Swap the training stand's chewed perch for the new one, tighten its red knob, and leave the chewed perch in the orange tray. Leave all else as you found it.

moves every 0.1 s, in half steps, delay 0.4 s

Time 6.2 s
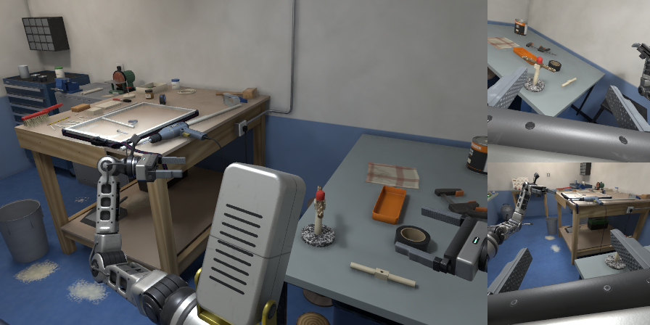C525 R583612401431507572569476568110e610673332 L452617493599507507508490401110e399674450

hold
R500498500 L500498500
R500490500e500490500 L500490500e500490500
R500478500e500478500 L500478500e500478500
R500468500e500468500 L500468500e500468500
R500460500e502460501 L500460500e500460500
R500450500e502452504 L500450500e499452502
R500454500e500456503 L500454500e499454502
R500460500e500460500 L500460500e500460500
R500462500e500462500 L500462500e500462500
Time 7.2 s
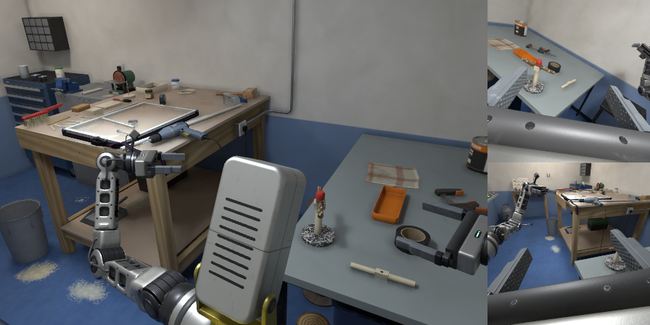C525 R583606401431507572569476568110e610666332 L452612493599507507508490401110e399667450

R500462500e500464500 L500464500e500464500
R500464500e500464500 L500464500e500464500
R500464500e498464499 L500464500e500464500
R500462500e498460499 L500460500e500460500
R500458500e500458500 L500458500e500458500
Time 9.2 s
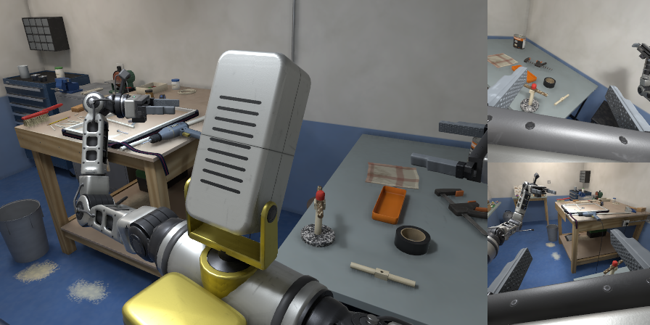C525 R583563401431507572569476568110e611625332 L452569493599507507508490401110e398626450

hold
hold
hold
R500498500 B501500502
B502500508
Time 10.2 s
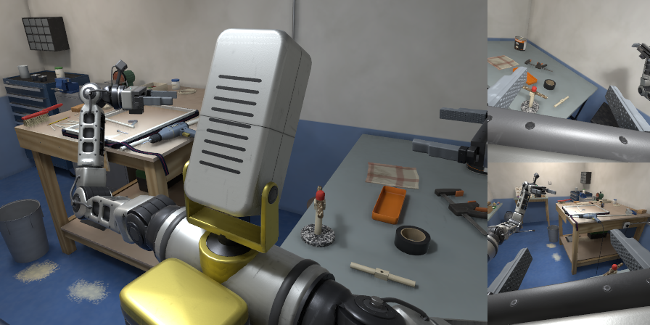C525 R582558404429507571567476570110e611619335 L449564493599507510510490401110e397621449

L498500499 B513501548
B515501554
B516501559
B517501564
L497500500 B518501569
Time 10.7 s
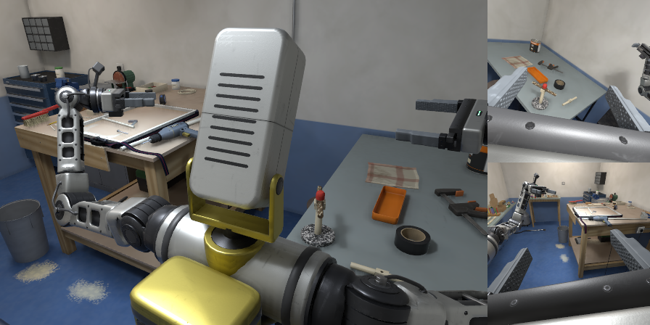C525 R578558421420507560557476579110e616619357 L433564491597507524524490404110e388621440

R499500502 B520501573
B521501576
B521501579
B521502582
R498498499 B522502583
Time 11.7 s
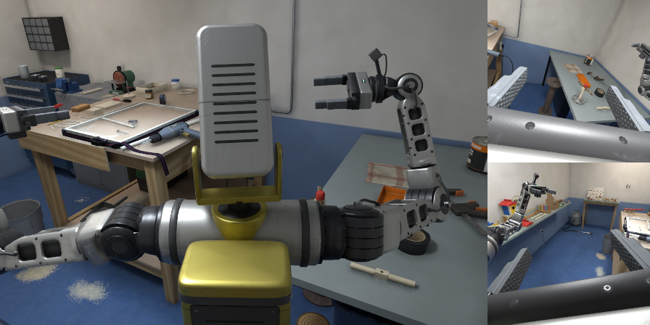C525 R541558476401507512510476596110e608619435 L381564464572507569569490428110e368621400

B521501581
B521501579
B521502576
B520502572
B518501568
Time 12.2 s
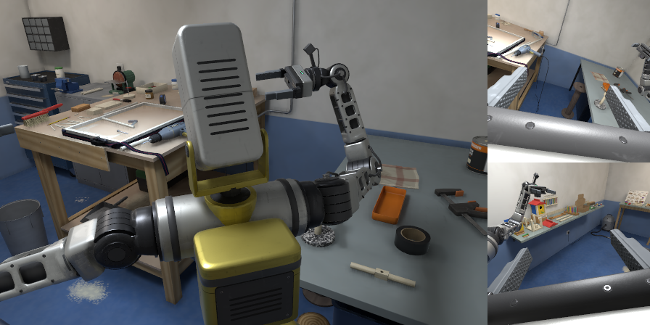C525 R507558498402507481479476595110e584619480 L359564436547507588588490454110e367621371

L502500501 B516501563
R503500500 B515501558
B514501553
B513500547
B511500541
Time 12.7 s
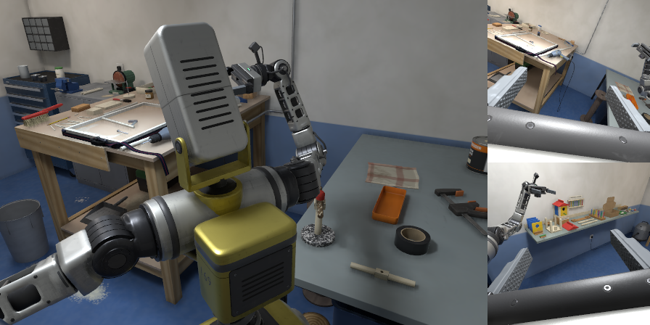C525 R473558507411507455455476586110e551619511 L348564407522507597597490479110e373621346

B509500534
R503500500 B508500528
B506500521
L500500503 B504500514
L500500503
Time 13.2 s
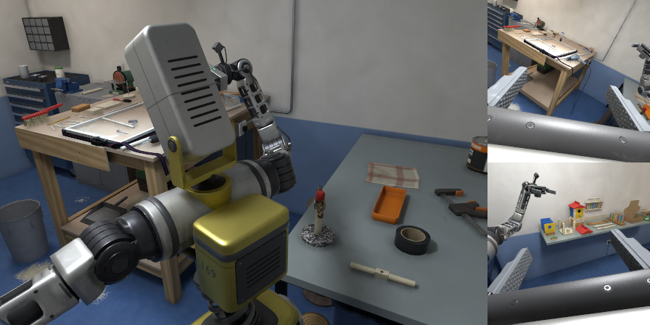C525 R451558507421507440440476576110e525619526 L345564387504507600599490497110e381621331

B502500499
R502498501 B506500493
B512500487
L498500503 B517500480
B523500474
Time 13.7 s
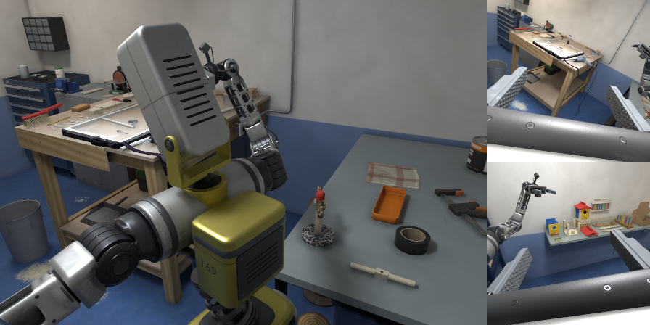C525 R444558507424507435436476573110e515619530 L344564381498507600599490502110e385621326

B528499468
R500502503 L498500503 B534499462
R500502503 L499500504 B539498457
B543498451
B547498446
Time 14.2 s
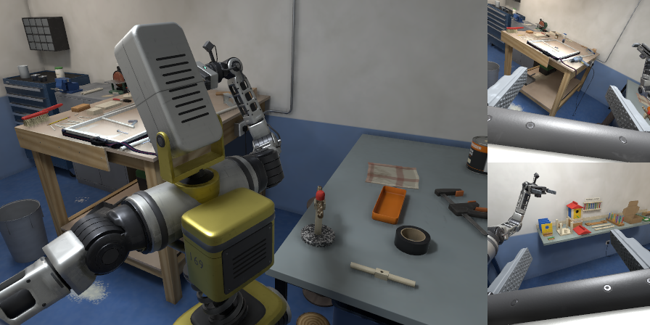C525 R445558517419507442442476578110e518619535 L336564400506507600599490494110e371621342

L500500503 B552498441
B556497437
B559496432
B562495429
R504500501 B565495426
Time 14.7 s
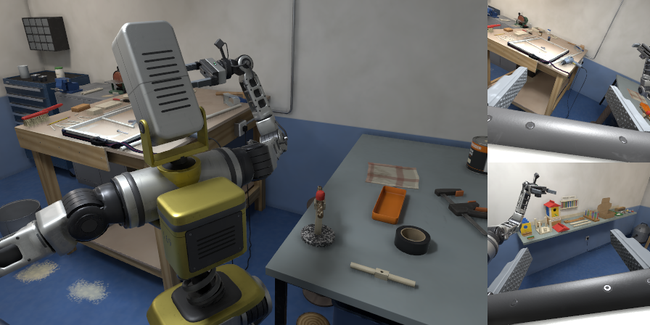C525 R450558538410507456456476586110e523619542 L322564441523507597597490478110e350621372

B568495423
B570495420
B572495418
B573495416
B574494415
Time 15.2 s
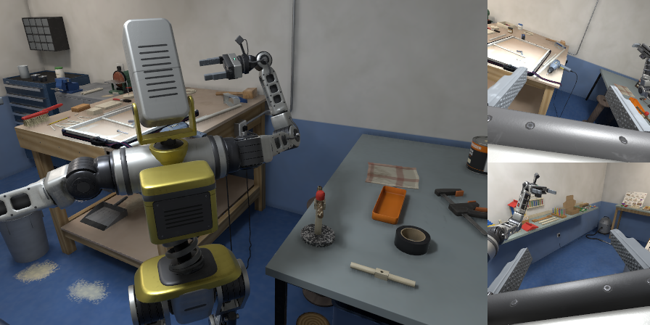C525 R464558568402507481480476595110e536619553 L315564508548507588588490453110e325621432

L502500501 B575494415
B575494415
B574494415
B573494416
B572494417
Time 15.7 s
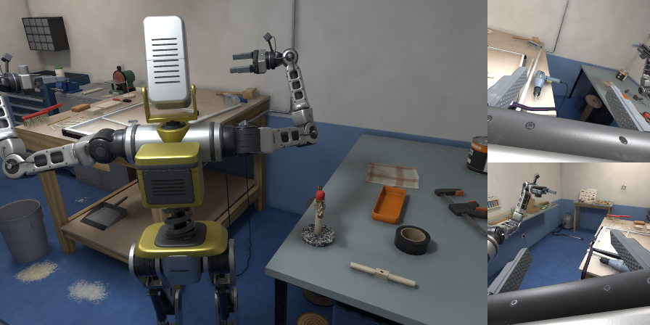C525 R490558598401507512510476596110e554619561 L330564586572507569569489428110e316621511

B571495419
B569495421
B567496424
B564496427
L500498497 B560496431
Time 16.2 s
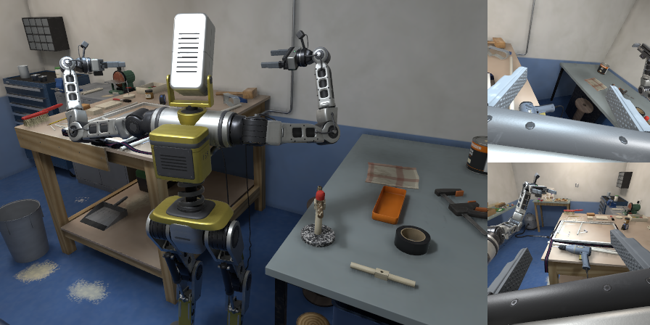C525 R525558618410507542540476588110e574619563 L370564657590507543543489410110e332621590

B557496435
B553497439
B549498444
R497500500 B545498449
B540498454
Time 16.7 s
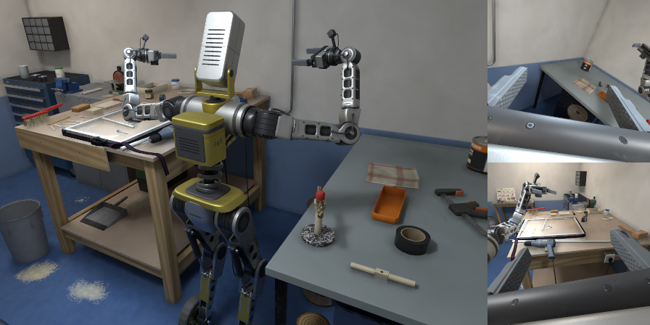C525 R562558626426507567564476573110e594619559 L425564709599507514515489402110e375621662

L498500499 B535499460
B530499466
L496500499 B525499472
B520500478
B514500484
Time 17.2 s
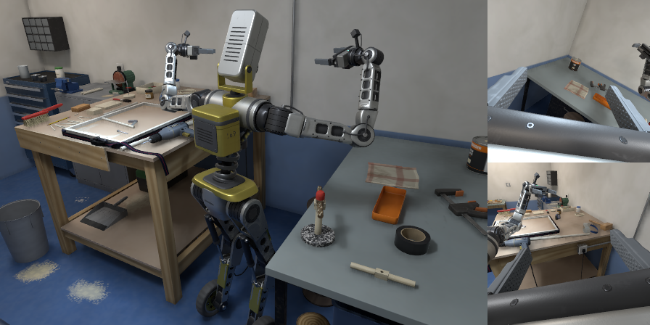C525 R584558626439507579576476561110e603619554 L463564731600507497498489401110e402621691

R498498503 L496500499 B509500490
B503500495
B501500495
B500500489
L500500500 B502500480
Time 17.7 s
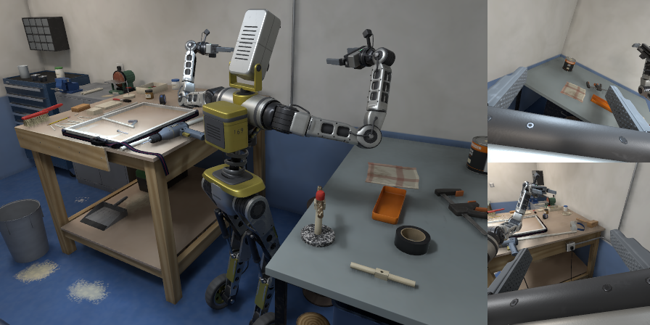C525 R595558624446507584581476554110e608619551 L484564740599507488489489401110e422621707

R501502498 B503500471
L503500500 B504500464
R501500498 L503500500 B504500457
B504500450
R501500498 B504500443
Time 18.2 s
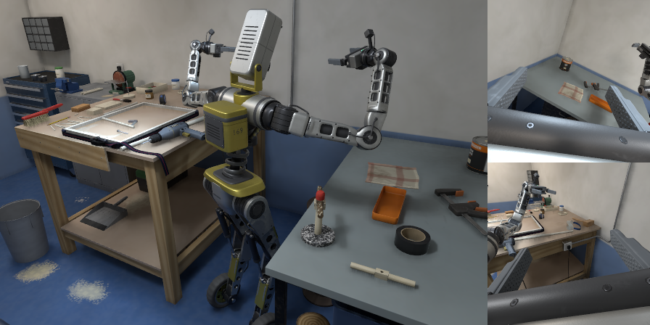C525 R596558620450507586583476550110e607619547 L491564740598507484485490402110e428621710

B505500437
B506499432
L503500500 B506499428
R501500498 B506500424
B507500421
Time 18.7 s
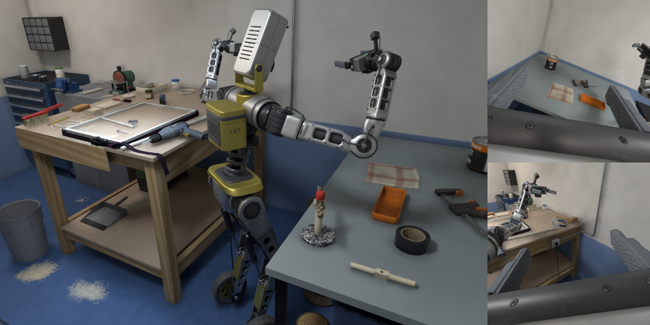C525 R601558602467507594591476534110e599619530 L519564740594507466467490406110e449621721

B507500419
R500500500 B507499417
B507499416
B507499416
B507500417
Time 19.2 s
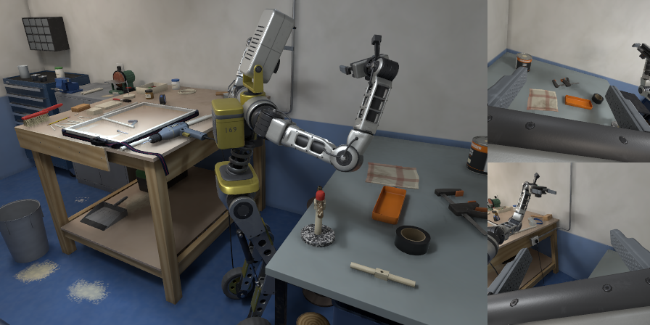C525 R600558570497507600597476504110e573619500 L565564726579507439440490421110e496621730

B507500418
B507500421
B506499424
B506499428
B506499433
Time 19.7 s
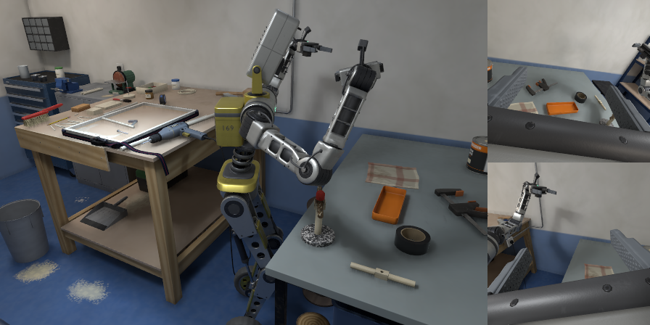C525 R589558540528507596594476474110e542619482 L604564699556507417418490444110e540621724

B505500439
B504500444
B504500450
L499500502 B504500457
B503500465
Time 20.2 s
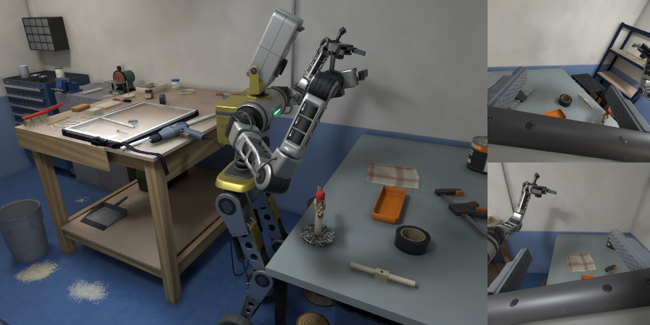C525 R573558518552507585584476451110e513619474 L629564668533507406406490467110e574621709

R502500501 L500500503 B502500473
R500500503 B502500480
L499500502 B501500488
L500500503
R502500501
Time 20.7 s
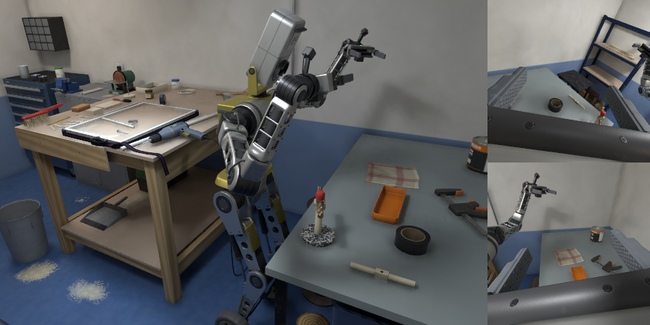C525 R562558508564507577576476439110e498619473 L639564649519507402402490481110e589621698

L499500502
hold
hold
hold
R500500503501500506460 L497508488501504498460
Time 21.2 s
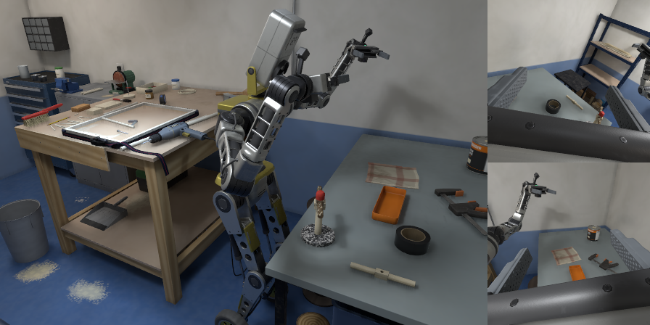C525 R560558507566507575574476437110e493619473 L641564646516507402402490483110e593621695

R498502506500502513460 L495520471503508500460
R497502510501504521460 L490536447504512498473
R498502513501504528470 L486548429505516496500
R498504516502504534500 L483558419506520495500
R497506518502506537500 L480562417506522495500
R495510516501508536500 L477564417508522496500
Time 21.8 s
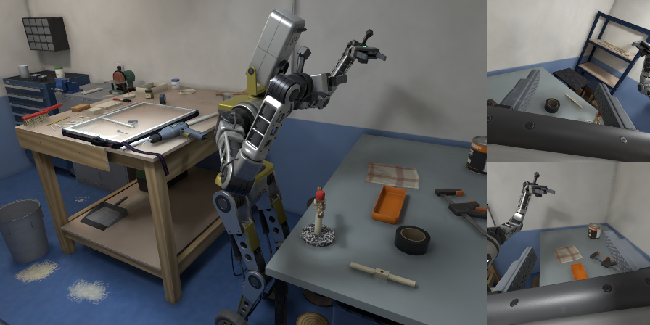C525 R560558507566509575575479437080e493618473 L640566642513508401401490486070e593622694

R496512515501510536500 L476566419508522496500
R498516516502510534500 L474568422505520496500
R499518517502510534500 L472570424505520496500e500506497
R498522516501512536500 L471570425505522496500e503498500
R499524514499512534500 L470572427505522496500
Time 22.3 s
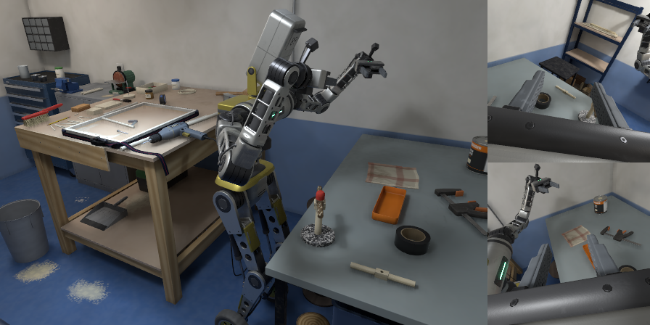C525 R559560512564529571574503433050e492609472 L635581621496514401400494503066e593627693

R499530514499514534500 L468572430505520496500
R501532516500514533500 L466572432504520495500
R499534514499516532500 L464574432504520495500
R500538513499518532500 L465576433505520496500
R503542512499518532500 L463576437505520496500
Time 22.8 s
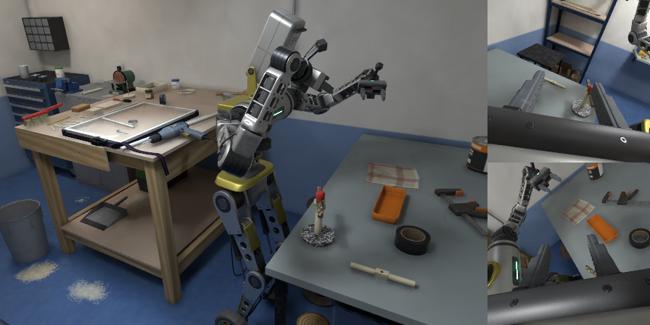C525 R559565516559548565562526426050e493602472 L628600600477519405403497523066e594628691

R503544512499518532500 L462578438504518495500
R502546514497520530500 L460578440504518495500
R502550511495522529500 L461578443502520497500
R502554511495522529500 L460580444502520497500
R504556511495522529500 L457582445504518498500
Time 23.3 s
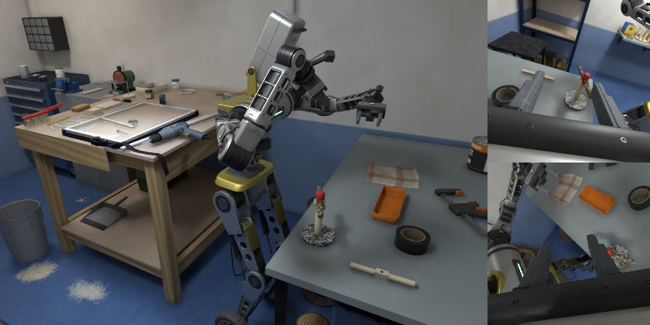C525 R559575520551566556539541417050e493598472 L618620582460524412409499541066e599631685

R504558511494522528500 L456580446504518498500
R504562511494522528500 L456580449502518497500
R504566511492524527500 L455582451502518497500
R506570509492526524500 L455582451502518497500
R506572509492526524500 L453582452502518497500
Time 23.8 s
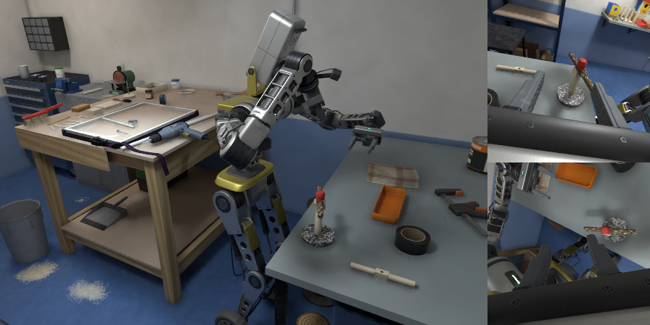C525 R560589523540580544509545411050e495596473 L607642566445527421418500557066e602645671

R507574510492526524500 L452582454501516498500
R507578510490526523500 L451582455503516500500
R508580509489528522500 L451582458504516498500
R508584509489528522500 L453580459502516497500
R508586509487528520500 L458574463501514498500
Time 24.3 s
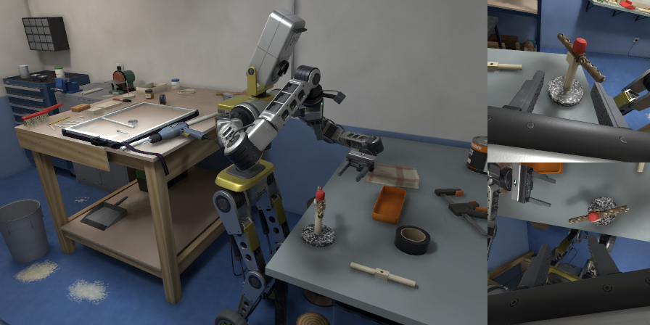C525 R561607526528591531478537410050e498598473 L594664553433530432429501571066e601655655

R510590507487528518500 L468556473500512500500
R510592507487528518500 L479536481501508498500
R510590507487528518500 L490518490
R510584507486526515500
R508566506490518510500
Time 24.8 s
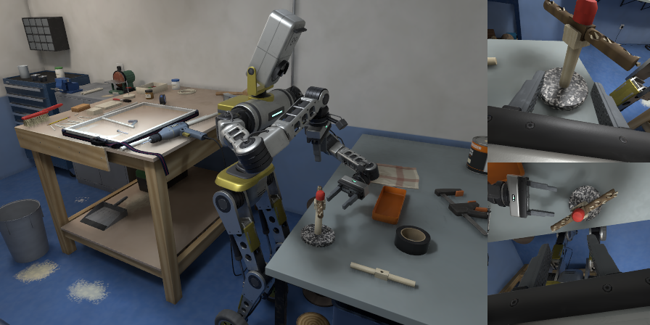C525 R563629528514598515450520416050e506601475 L582685541424532444441500580066e596662639

R505542504492512507500
R502520501
hold
hold
hold
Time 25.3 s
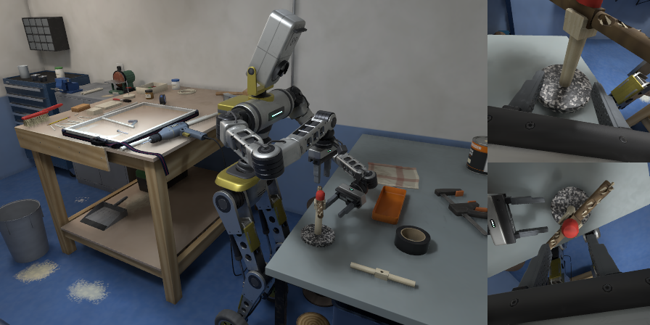C525 R566652530502600502430502429050e515608478 L579690539422533447444500583066e595663635

R500506500 L491504496
R500516500 L483508489
R497528500502500501500 L469512481
R496536499 L459514474
R497538498e492510497 L455516471
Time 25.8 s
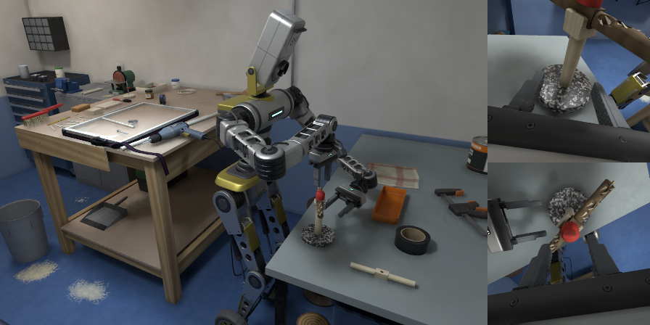C525 R566654530500600500428500431050e517609479 L579690539422533446443500582066e595663635

R498536499e492508497 L458518473500502500500
R500534500e496514499 L464516475
R500532500 L467512477
R500524500 L475512483
R500514500 L484508491
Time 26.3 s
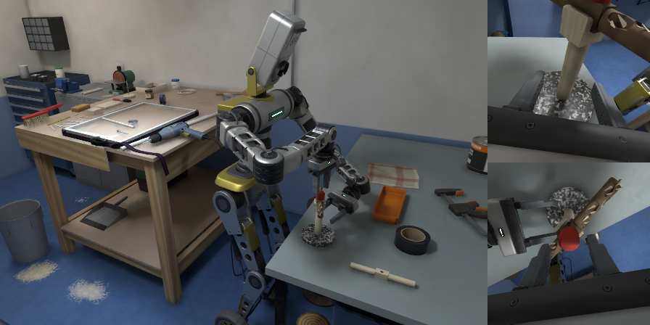C525 R565664530500600500428500431050e515613478 L568695532422533447444500583066e591666630

hold
R500502500 L498500499
hold
hold
R500500500500500500460 L500500500500500500460
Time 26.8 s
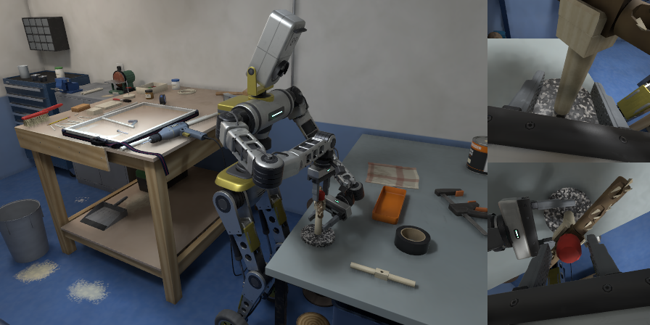C525 R565669530500600500428500431050e515616479 L562697528422533447444500583066e588668626

R500500500500500500460 L500500500500500500460
R500500500500500500464 L500500500500500500460
L500500500500500500473
hold
hold
hold
